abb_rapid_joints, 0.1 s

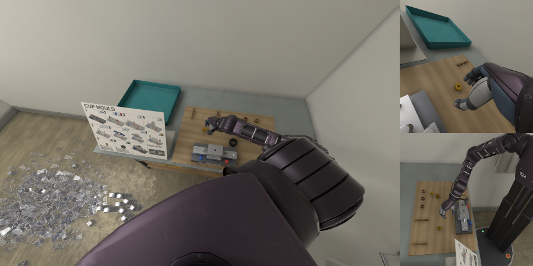R joints -7 49 -24 111 18 -49 58, 403 -244 136, 4 21 -98, 98 -20 0, 45, tips 12 11 105, 18 69 106, 3 69 105, -10 70 102, -23 71 92. Torso joints 927. Base. Head -28 62. Camera 107 -33 769, 42 -22 -88, -47 -88 0
MoveAbsJ [-6.6,49.5,-23.7,111.4,17.9,-48.7,57.5], vmax, fine, tool0;
g_MoveTo 45.2;
Set_thumb [12.3,11.0,104.5];
Set_index [17.6,68.8,105.5];
Set_middle [3.2,68.8,105.4];
Set_ring [-10.2,69.6,102.5];
Set_little [-23.0,70.6,91.9];
Set_torso [927.4];
Set_base [0.0,0.0,0.0];
Set_head [-27.9,62.0];

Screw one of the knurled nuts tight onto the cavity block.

MoveAbsJ [3.8,49.9,-31.5,102.1,24.9,-44.8,45.5], vmax, fine, tool0;
g_MoveTo 45.9;
Set_thumb [12.1,10.4,104.5];
Set_index [17.6,69.6,105.8];
Set_middle [3.2,68.4,105.4];
Set_ring [-10.2,69.4,102.4];
Set_little [-23.1,70.6,91.8];
